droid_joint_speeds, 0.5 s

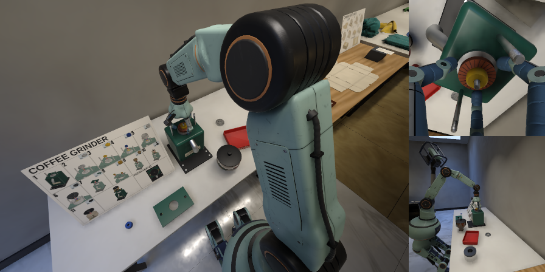R joints -12 20 94 -3 55 1, 480 105 945, 0 -1 -100, 97 23 0, 62, tips 0 -39 146, 34 20 146, -34 20 147. Torso joints 213. Base. Head -22 53. Camera 44 182 1452, 55 -22 -80, -37 -93 0

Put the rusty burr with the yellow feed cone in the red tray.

[0.00, 0.00, 0.00, 0.00, 0.00, 0.00, 0.68, 0.000, 0.000, 0.001, -0.011, -0.006, 0.000, 0.011, -0.007, 0.000, 0.000, 0.000, 0.000, 0.000, 0.00, 0.00]
